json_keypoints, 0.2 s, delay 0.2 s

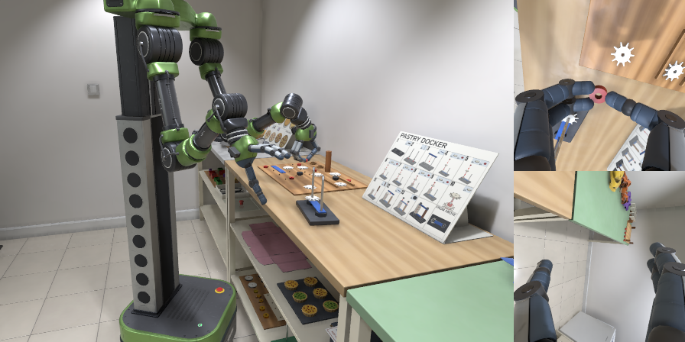R 533 -537 227, 73 -50 -45, 37 -25 89, 126, tips 0 -75 146, 12 74 147, -12 74 147. L 565 21 139, 1 2 -100, 75 66 2, 12, tips 0 16 128, 12 -14 131, -12 -13 130. Base. Camera 691 -1395 482, -22 94 -26, 97 23 1
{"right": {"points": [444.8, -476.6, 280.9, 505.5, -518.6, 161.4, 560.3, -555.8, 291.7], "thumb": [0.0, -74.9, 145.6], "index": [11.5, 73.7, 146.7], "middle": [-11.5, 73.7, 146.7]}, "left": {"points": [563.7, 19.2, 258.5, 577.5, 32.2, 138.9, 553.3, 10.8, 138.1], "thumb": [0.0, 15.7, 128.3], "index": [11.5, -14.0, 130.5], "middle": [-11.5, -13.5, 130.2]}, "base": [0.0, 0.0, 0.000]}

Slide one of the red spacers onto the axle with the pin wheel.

{"right": {"points": [444.7, -476.7, 280.9, 505.6, -518.6, 161.4, 560.3, -555.8, 291.7], "index": [11.5, 73.6, 146.8], "middle": [-11.5, 73.6, 146.8]}, "left": {"points": [595.9, -94.4, 284.5, 606.6, -86.2, 164.8, 591.0, -98.7, 164.2], "thumb": [0.0, 12.6, 127.1], "index": [11.5, -10.8, 129.1], "middle": [-11.5, -11.2, 128.9]}, "base": [0.1, 0.1, 0.000]}
